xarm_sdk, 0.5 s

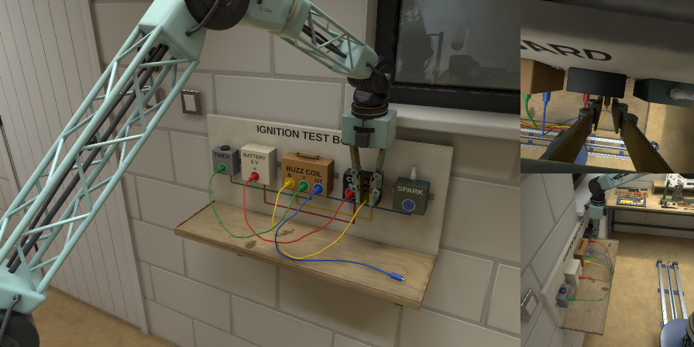R 858 -356 184, 9 0 -100, 0 -100 0, 24. Camera -186 -646 706, 79 47 -39, 50 -86 -3
arm.set_servo_cartesian([858.0, -356.2, 183.8, 179.8, -5.2, -0.1])
arm.set_gripper_position(114)

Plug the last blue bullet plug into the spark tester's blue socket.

arm.set_servo_cartesian([831.4, -378.1, 206.5, 179.8, -5.0, -13.9])
